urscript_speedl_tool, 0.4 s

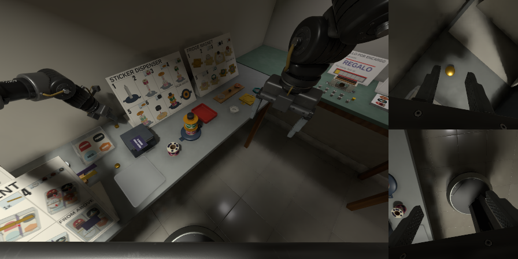R 219 306 282, 0 100 0, 76 0 -64, 99. L -428 538 533, 11 92 37, 95 1 -32, 40. Base. Head 0 50. Camera 618, 0 77 64, 100 0 0

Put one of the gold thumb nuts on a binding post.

speedl(in_tool([0.000, 0.000, 0.000, 0.00, 0.00, 0.00]), a=5) # right
rq_move(25) # right
speedl(in_tool([-0.012, -0.004, 0.040, -0.01, 0.06, -0.06]), a=5) # left
rq_move(163) # left
set_base([0.000, 0.000, 0.000])
set_head([0.00, 0.00])
